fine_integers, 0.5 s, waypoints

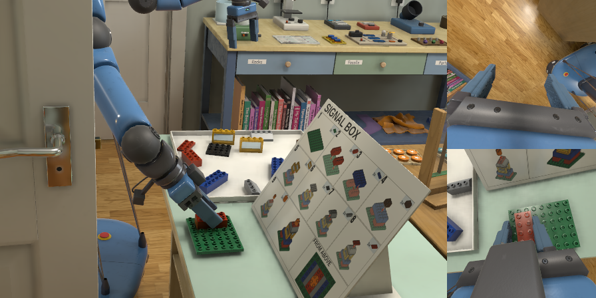R 461 -545 38, 65 17 -74, 25 -97 0, 41. L 521 341 197, 14 0 -99, -68 -73 -10, 94. Base. Camera 470 -1627 673, 0 91 -41, 100 3 7
46090,-54472,3821,-28240,-3547,-10882,4141,52139,34145,19678,-28600,11416,-2036,9400,0,0,0

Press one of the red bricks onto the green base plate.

48178,-47031,7604,-28345,-4216,-9968,8141,52122,34173,19659,-28601,11416,-2043,9400,3,-4,0
